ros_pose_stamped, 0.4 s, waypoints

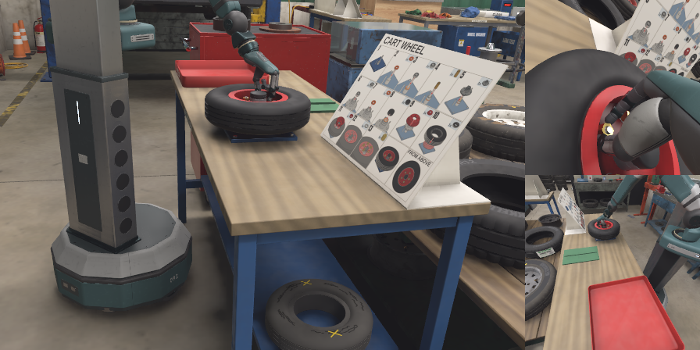R 47 -631 899, -6 0 -100, 4 -100 -1, 10, tips 17 29 124, 15 64 125, 7 44 70. Base. Camera -1229 -1405 1261, 79 48 -39, 53 -85 5
pose: {position: {x: 0.0470, y: -0.6313, z: 0.8993}, orientation: {x: -0.999, y: -0.022, z: 0.031, w: 0.002}}
gripper: {position: 0.0100}
thumb: {thumb_x: 0.0166, thumb_y: 0.0293, thumb_z: 0.1244}
index: {index_x: 0.0155, index_y: 0.0643, index_z: 0.1252}
middle: {middle_x: 0.0065, middle_y: 0.0443, middle_z: 0.0702}
base: {forward: 0.0000, left: 0.0000, turn_left: 0.000}

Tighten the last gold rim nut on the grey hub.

pose: {position: {x: 0.0462, y: -0.6314, z: 0.8992}, orientation: {x: -0.999, y: -0.022, z: 0.031, w: 0.002}}
gripper: {position: 0.0014}
thumb: {thumb_x: 0.0028, thumb_y: 0.0362, thumb_z: 0.1241}
index: {index_x: 0.0288, index_y: 0.0575, index_z: 0.1247}
base: {forward: -0.0002, left: 0.0000, turn_left: 0.000}
